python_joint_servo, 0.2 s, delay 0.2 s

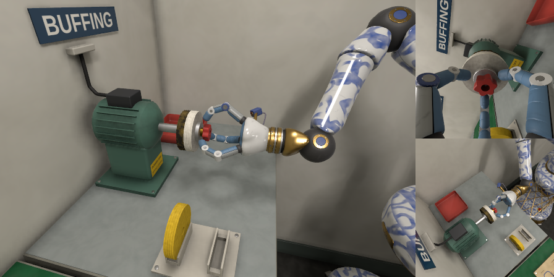R joints 50 58 59 127 -6 -71 147, 666 0 161, 100 0 0, 0 21 -98, 53, tips 0 -35 136, 30 17 136, -30 17 136. Torso joints 449. Base. Camera 539 464 427, 21 -83 -51, -97 -25 0
arm.servo_j([0.866, 1.005, 1.029, 2.224, -0.099, -1.232, 2.569])
arm.gripper.move(0.053)
arm.move_thumb(0.000, -0.035, 0.136)
arm.move_index(0.030, 0.017, 0.136)
arm.move_middle(-0.030, 0.017, 0.136)
torso.move(0.449)
base.move(0.000, 0.000, 0.000)

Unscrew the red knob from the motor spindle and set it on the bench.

arm.gripper.move(0.043)
arm.move_thumb(0.000, -0.029, 0.132)
arm.move_index(0.026, 0.015, 0.132)
arm.move_middle(-0.025, 0.014, 0.133)
